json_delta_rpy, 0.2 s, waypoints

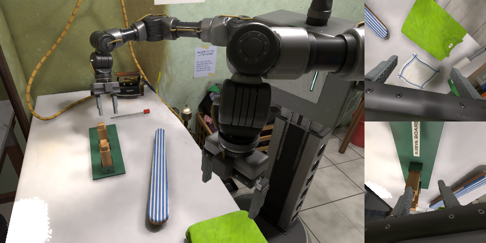R 512 -546 140, 24 47 -85, -97 14 -20, 52. L 613 155 333, 0 0 -100, 0 100 0, 110. Base. Camera 938 363 763, -56 -60 -57, -74 67 2

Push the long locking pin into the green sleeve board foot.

{"right": {"position": {"x": -45.7, "y": -13.7, "z": 4.3}, "rotation": {"roll": -8.6, "pitch": -2.6, "yaw": 11.7}}, "left": {"position": {"x": 0.3, "y": 0.2, "z": -0.2}}, "base": {"forward": 0.1, "left": 0.0, "turn_left": 0.0}}
